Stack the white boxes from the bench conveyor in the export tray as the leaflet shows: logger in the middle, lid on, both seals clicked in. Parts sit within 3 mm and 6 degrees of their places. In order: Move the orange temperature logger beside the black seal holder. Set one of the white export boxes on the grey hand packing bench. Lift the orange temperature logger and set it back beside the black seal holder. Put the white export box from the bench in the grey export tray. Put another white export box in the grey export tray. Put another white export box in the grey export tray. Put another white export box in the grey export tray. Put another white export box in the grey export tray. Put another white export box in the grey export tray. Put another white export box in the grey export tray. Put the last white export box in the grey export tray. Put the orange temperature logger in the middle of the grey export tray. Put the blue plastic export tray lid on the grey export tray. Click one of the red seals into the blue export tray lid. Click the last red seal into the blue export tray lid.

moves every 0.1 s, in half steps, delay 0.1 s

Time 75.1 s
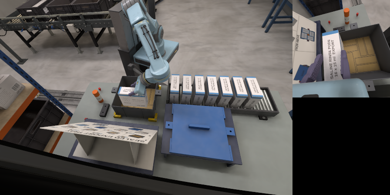C554 R466637368423562514518500598047e479565428

R524500502
R516500500499500502500
R509500501
hold
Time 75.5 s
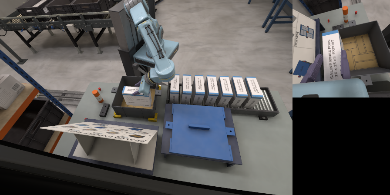C554 R470637369423562514518500598047e482565427

hold
hold
R503502499501500498500
R503508499499500497500
R502522501e486510492
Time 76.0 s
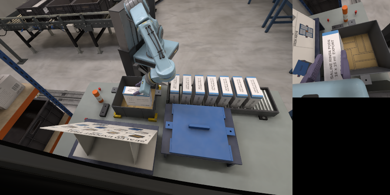C554 R471638369423562514518500598047e482565427

R501536505495500501500
R501554510492500502500
R504568514489500503500
R505578512487500502500e482536476
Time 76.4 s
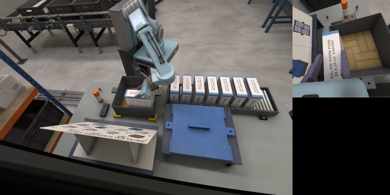C554 R471648370423563511518504598047e479568424

R506584510487500502500e480544470
R505572507490500501500
R505560503490500501500
R504542500
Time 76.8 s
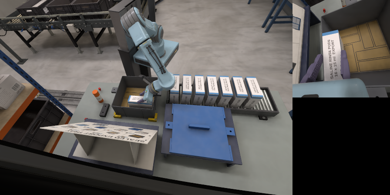C554 R472664372422562506518513598047e476577418

R503530499
R501516498
R500508500
hold
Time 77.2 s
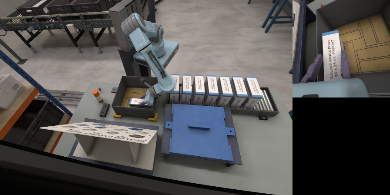C554 R473670372422562505518514597047e476581415

R500500500
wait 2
R502500501500500500510
R502500501500500500506
R500500500
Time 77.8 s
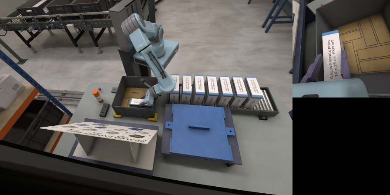C554 R473671372422562505518514597049e476581414

hold
R500498500
R500482500
R504466500500498500500e499478513
